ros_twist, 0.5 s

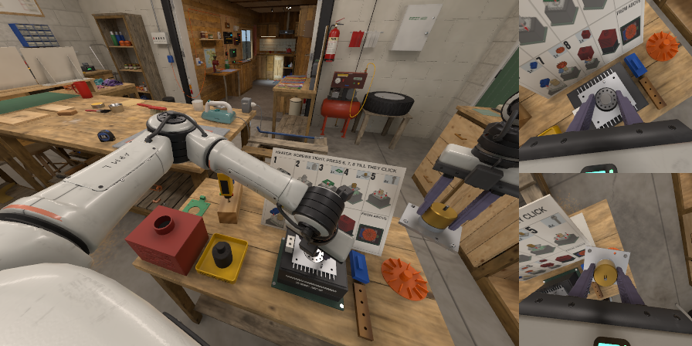R 586 -212 238, 0 0 -100, -32 -95 0, 49. L 439 24 126, 36 -8 -93, -22 -98 0, 50. Base. Camera 147 41 577, 70 38 -61, 47 -88 0

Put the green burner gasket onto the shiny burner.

right_twist: {linear: {x: 0.000, y: 0.000, z: 0.000}, angular: {x: 0.00, y: 0.00, z: 0.00}}
right_gripper: {position: 0.039}
left_twist: {linear: {x: -0.034, y: 0.071, z: 0.079}, angular: {x: -0.05, y: 0.05, z: 0.30}}
left_gripper: {position: 0.036}
cmd_vel: {linear: {x: 0.000, y: 0.000}, angular: {z: 0.000}}
